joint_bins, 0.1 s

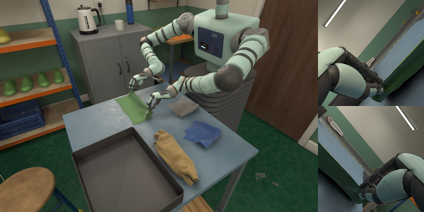R joints 55 50 -72 119 8 -90 117, 542 -125 44, 60 0 -80, 80 7 59, 0, tips 14 32 105, 18 42 105, 6 40 105. L joints 85 43 -104 116 27 -105 150, 541 80 46, 59 0 -81, -80 6 -59, 0, tips 13 -30 105, 19 -40 105, 6 -41 105. Torso joints 202. Base. Camera 854 686 576, -41 -68 -60, -85 52 -1

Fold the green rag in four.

126 128 128 129 126 126 129 1 128 128 128 128 128 128 128 128 128 124 127 128 129 125 123 130 0 128 128 128 128 128 128 128 128 128 128 128 128 128
